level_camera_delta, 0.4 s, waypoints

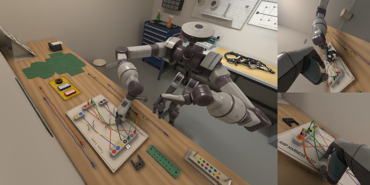R -30 753 530, -3 100 -2, -68 -3 -73, 16, tips 24 32 134, 25 84 136, 9 54 93. L 172 552 446, -49 79 -37, 72 12 -68, 9, tips 21 -37 154, 23 -79 155, 8 -54 93. Base. Camera 777, 7 67 74, 99 -11 0

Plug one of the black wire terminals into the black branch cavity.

R493428501500500500501t500501500i500499500m500500500 L500500500500500500501t500500500i499500500m500500500 B500500500
